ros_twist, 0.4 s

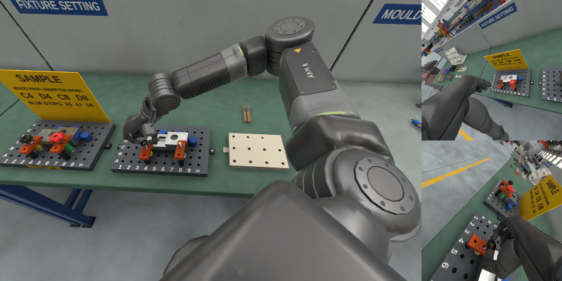R 459 -86 94, 0 0 -100, 66 75 0, 11, tips 18 28 107, 17 64 108, 6 45 63, -10 43 56, -22 42 51. L 429 165 429, 0 0 -100, -100 0 0, 96, tips 15 12 123, 21 -106 124, 4 -106 125, -13 -107 122, -28 -104 102. Base. Head -38 51. Camera 58 -47 546, 48 -39 -79, -62 -79 1

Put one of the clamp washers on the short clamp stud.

right_twist: {linear: {x: 0.000, y: -0.001, z: -0.019}, angular: {x: 0.01, y: -0.01, z: -0.01}}
right_gripper: {position: 0.000}
right_thumb: {thumb_x: -0.003, thumb_y: -0.003, thumb_z: 0.001}
right_index: {index_x: 0.001, index_y: -0.001, index_z: -0.003}
right_middle: {middle_x: 0.000, middle_y: 0.000, middle_z: 0.000}
right_ring: {ring_x: 0.000, ring_y: 0.000, ring_z: 0.000}
right_little: {little_x: 0.000, little_y: 0.000, little_z: 0.000}
left_twist: {linear: {x: 0.000, y: 0.000, z: 0.000}, angular: {x: 0.00, y: 0.00, z: 0.00}}
left_gripper: {position: 0.096}
left_thumb: {thumb_x: 0.000, thumb_y: 0.000, thumb_z: 0.000}
left_index: {index_x: 0.000, index_y: 0.000, index_z: 0.000}
left_middle: {middle_x: 0.000, middle_y: 0.000, middle_z: 0.000}
left_ring: {ring_x: 0.000, ring_y: 0.000, ring_z: 0.000}
left_little: {little_x: 0.000, little_y: 0.000, little_z: 0.000}
cmd_vel: {linear: {x: 0.000, y: 0.000}, angular: {z: 0.000}}
head: {pan: 0.00, tilt: 0.00}
